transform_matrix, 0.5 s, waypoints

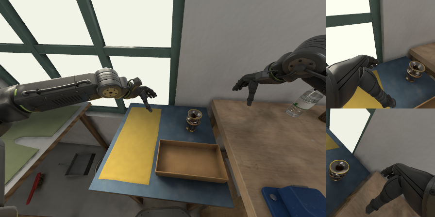R 477 -332 281, 0 0 -100, 100 0 0, 81, tips 13 -10 103, 18 89 104, 3 90 105, -11 90 102, -24 88 86. L 507 28 230, -12 -56 -82, -99 14 5, 81, tips 12 13 101, 18 -93 101, 3 -95 102, -11 -96 99, -23 -91 83. Base. Camera 136 -4 541, 73 -3 -69, -4 -100 0
right matrix: -0.001 1.000 -0.002 0.477 1.000 0.001 0.001 -0.332 0.001 -0.002 -1.000 0.281; gripper: 0.081; thumb: 0.013 -0.010 0.103; index: 0.018 0.089 0.104; middle: 0.003 0.090 0.105; ring: -0.011 0.090 0.102; little: -0.024 0.088 0.086
left matrix: -0.080 -0.989 -0.121 0.507 -0.814 0.135 -0.565 0.028 0.575 0.053 -0.816 0.230; gripper: 0.081; thumb: 0.012 0.013 0.101; index: 0.018 -0.093 0.101; middle: 0.003 -0.095 0.102; ring: -0.011 -0.096 0.099; little: -0.023 -0.091 0.083
base: 0.000 0.000 0.000

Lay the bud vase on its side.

right matrix: -0.001 1.000 -0.003 0.478 1.000 0.001 0.002 -0.332 0.002 -0.003 -1.000 0.281
left matrix: -0.077 -0.963 -0.258 0.478 -0.331 0.269 -0.904 -0.043 0.940 0.016 -0.340 0.182; thumb: 0.012 0.016 0.100; index: 0.018 -0.095 0.101; ring: -0.011 -0.096 0.098; little: -0.024 -0.093 0.081
